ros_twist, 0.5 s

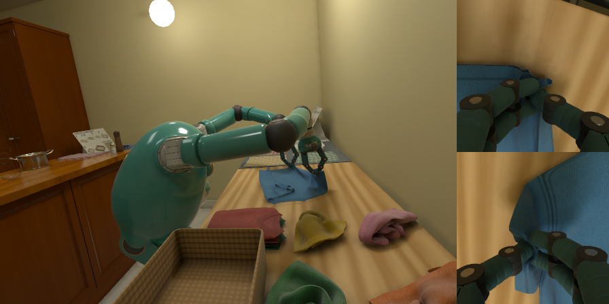R 593 -84 857, 20 0 -98, -98 3 -20, 0, tips 0 -8 145, 12 3 146, -12 4 146. L 570 224 815, 17 -1 -99, 98 -5 17, 0, tips 0 6 144, 12 -2 146, -12 -1 146. Base. Camera 256 -1035 1156, 0 98 -18, 99 -2 -12

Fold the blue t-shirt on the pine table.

right_twist: {linear: {x: -0.117, y: 0.005, z: 0.013}, angular: {x: 0.02, y: -0.24, z: -0.16}}
right_gripper: {position: 0.000}
right_thumb: {thumb_x: 0.000, thumb_y: 0.000, thumb_z: 0.000}
right_index: {index_x: 0.000, index_y: 0.000, index_z: 0.000}
right_middle: {middle_x: 0.000, middle_y: 0.000, middle_z: 0.000}
left_twist: {linear: {x: -0.031, y: 0.002, z: 0.004}, angular: {x: -0.02, y: -0.20, z: 0.00}}
left_gripper: {position: 0.000}
left_thumb: {thumb_x: 0.000, thumb_y: 0.000, thumb_z: 0.000}
left_index: {index_x: 0.000, index_y: 0.000, index_z: 0.000}
left_middle: {middle_x: 0.000, middle_y: 0.000, middle_z: 0.000}
cmd_vel: {linear: {x: 0.000, y: 0.000}, angular: {z: 0.000}}
